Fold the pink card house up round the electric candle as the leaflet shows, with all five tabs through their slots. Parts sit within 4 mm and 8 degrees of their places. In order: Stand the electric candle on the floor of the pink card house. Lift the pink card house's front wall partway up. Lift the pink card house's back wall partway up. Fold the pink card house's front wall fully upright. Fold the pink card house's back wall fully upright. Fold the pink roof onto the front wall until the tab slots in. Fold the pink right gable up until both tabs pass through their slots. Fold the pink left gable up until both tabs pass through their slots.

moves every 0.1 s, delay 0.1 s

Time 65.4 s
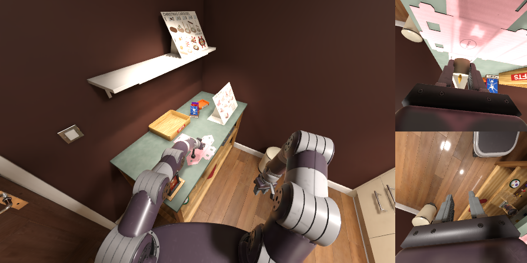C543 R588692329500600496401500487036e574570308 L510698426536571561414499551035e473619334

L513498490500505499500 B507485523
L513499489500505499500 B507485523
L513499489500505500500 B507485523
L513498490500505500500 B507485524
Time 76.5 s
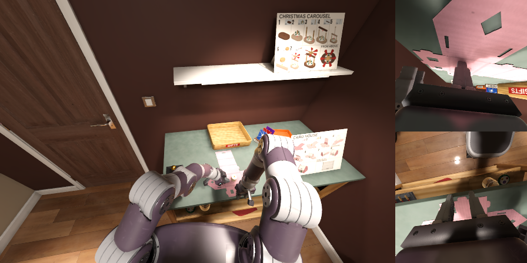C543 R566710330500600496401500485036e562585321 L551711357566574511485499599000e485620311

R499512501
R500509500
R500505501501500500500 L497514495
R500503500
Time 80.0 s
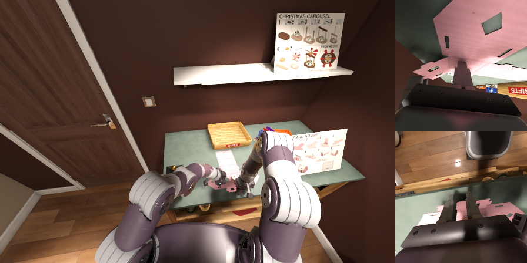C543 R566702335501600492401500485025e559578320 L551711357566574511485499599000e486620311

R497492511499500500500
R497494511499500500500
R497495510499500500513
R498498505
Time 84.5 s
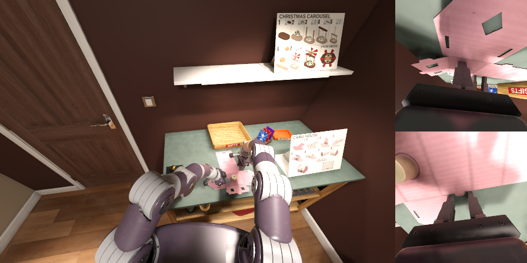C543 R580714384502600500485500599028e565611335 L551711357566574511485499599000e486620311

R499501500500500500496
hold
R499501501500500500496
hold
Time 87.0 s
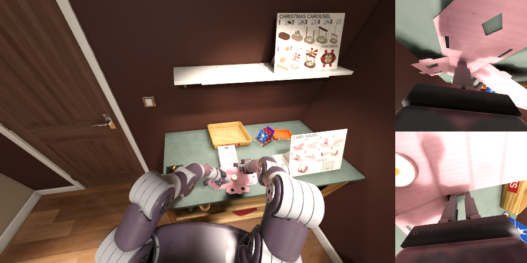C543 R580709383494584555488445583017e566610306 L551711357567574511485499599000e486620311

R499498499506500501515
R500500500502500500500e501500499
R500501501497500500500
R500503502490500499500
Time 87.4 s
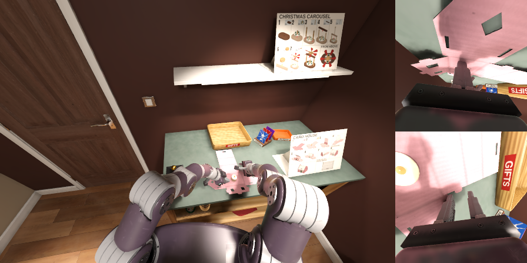C543 R580709382494580560488440579032e566611306 L551712357567574511485499599000e486621311

R500504501485500498500
R500502501483500498500
R500501500483500498500
R499500500484499498500
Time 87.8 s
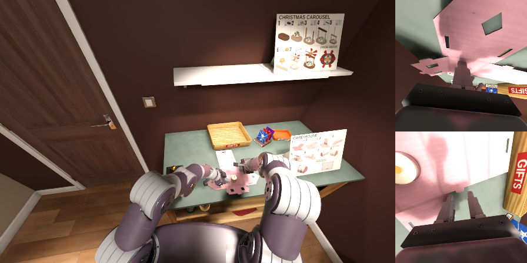C543 R580711382495591541487459590032e569600324 L551712357566574511485499599000e486620311

R499499501485499499500
R499499501485500499500
R501500501484500498500
R503502500483500497524
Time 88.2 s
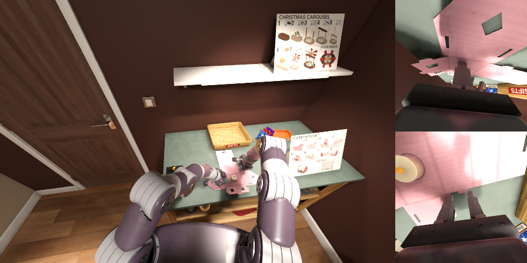C543 R580711382496598519486481597032e569599334 L551712357566574511485499599000e486620310

R502505500482500496500
R501507499486500497500
R501508499493500498500
R500506499
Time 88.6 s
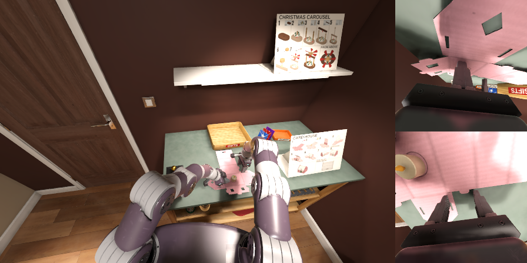C543 R581714381500600496486504599056e567608336 L551712357567574511485499599000e486620310

hold
hold
hold
R500501496
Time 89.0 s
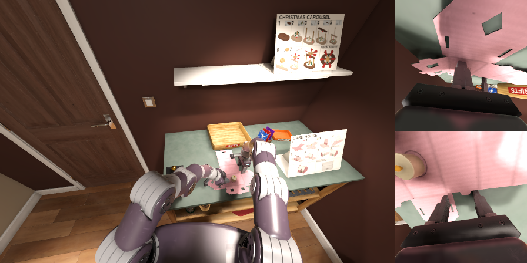C543 R581715381501600496486504599056e567609337 L551712357567574511485499599000e486621311

R501501492
hold
hold
R500499497
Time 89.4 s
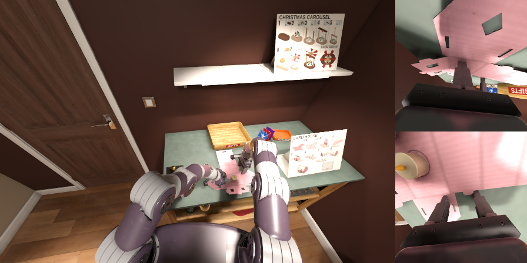C543 R581715379501600496486504599057e567607336 L551712357567574511485499599000e486620310

R500497496
R500494495500500500500
R501491494500500501500
R501490493500500503500
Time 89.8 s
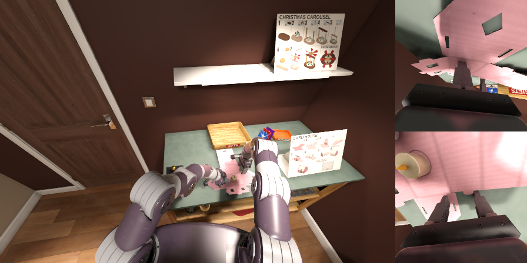C543 R581713379501600497486503599057e568603335 L551712357567574510485499599000e486621310

R501491492500500504500
R501492491500500506500
R501493491500499507500
R501495491501499508500
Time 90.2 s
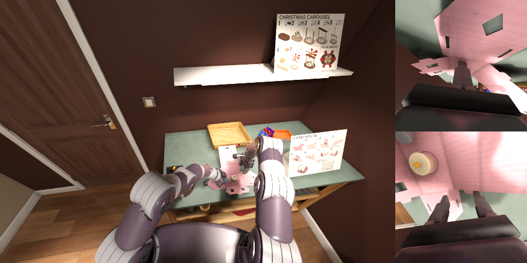C543 R582709376493600499486500599057e571599334 L551712357567574510485499599000e486621311

R501496491503500508500
R502497489504500508500
R502497488504499507500
R502498488504499506500
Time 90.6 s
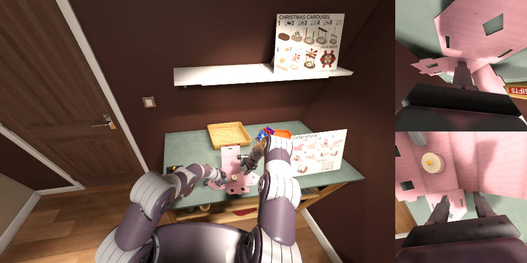C543 R582707373482598505486493599057e576595331 L551712357567574511485499599000e486621311

R501500489505500505500
R501502489510500504500
R501503489515499504500
R502505489518500503500
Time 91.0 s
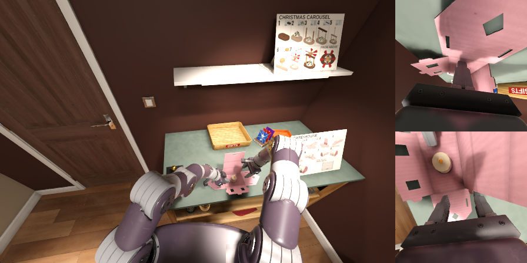C543 R582707368475595517486479597056e581592326 L551712357567574511485499599000e486621311

R502506490518500502500
R502504494511500501500
hold
hold
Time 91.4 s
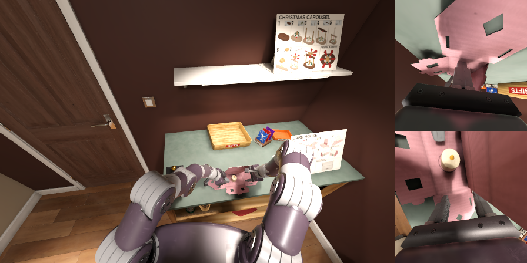C543 R583708365472589536487459590056e584594321 L551712357567574511485499599000e485621311

hold
hold
R499499502495500499500
R498497505489500498500
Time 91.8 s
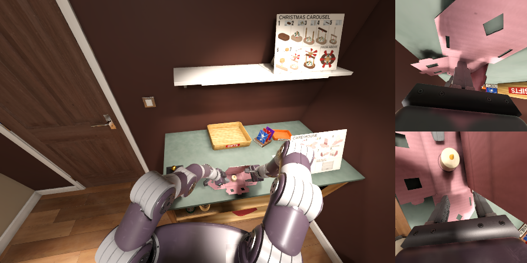C543 R583708365472589535487460591056e584593322 L551712357567574511485499599000e486621311

R497495510483500498500
R498495513479500497500
R501498513483500494500
R503500512489501493500
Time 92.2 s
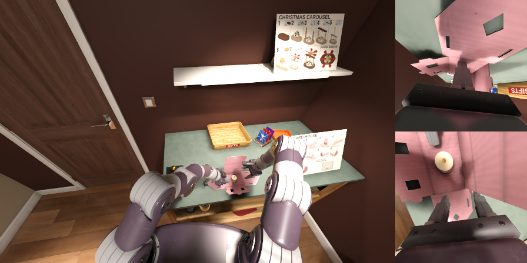C543 R582707369476596511486485598056e579594329 L551712357566574511485499599000e485620310

R505501511494501494500
R508501506496500495489
R509495487498500496500
R507489466499501496487
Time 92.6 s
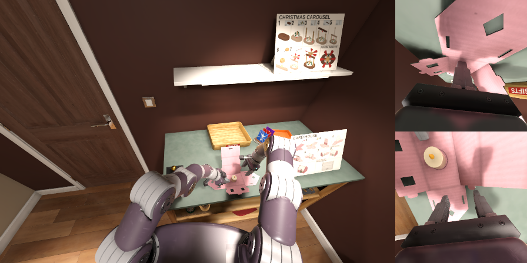C543 R585707372484599502485495599045e577595330 L551712357567574511485499599000e486620310

R502490455499501495500
R497494453499500495488
R491499453499500495500
R486504454499500495488
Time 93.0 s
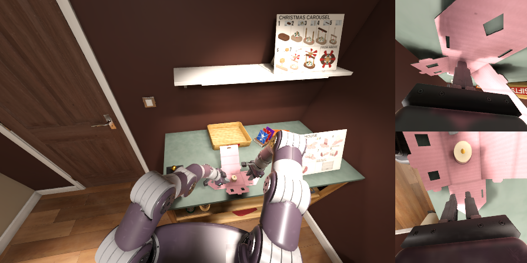C543 R585703354491600502486497599021e577583325 L551712357567574511485499599000e486621311

R484506455498500495500
R483507456498500495492
R480509461499500496500
R478512468499500497500
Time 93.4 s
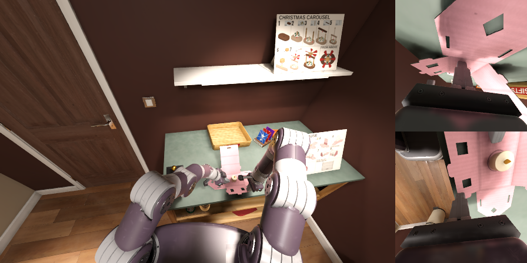C543 R578706335498600501486499599000e572580322 L551712357567574511485499599000e486621311

R477516479
R478517490
R486511497
R495504500
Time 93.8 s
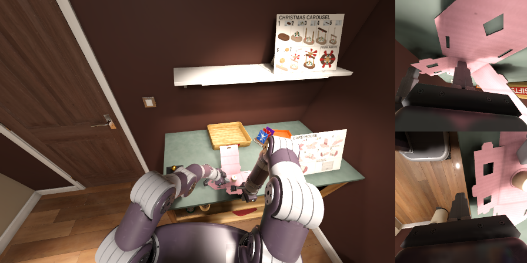C543 R569712327500600500486500599000e565586319 L551712357567574511485499599000e486621311

hold
hold
R496502506500501500500
R493502512
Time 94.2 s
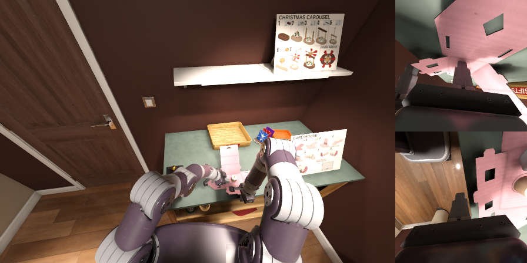C543 R568713327500600500486500599000e564587320 L551712357567574511485499599000e486621311

R494493515
R497483515
R498480515
R498484517
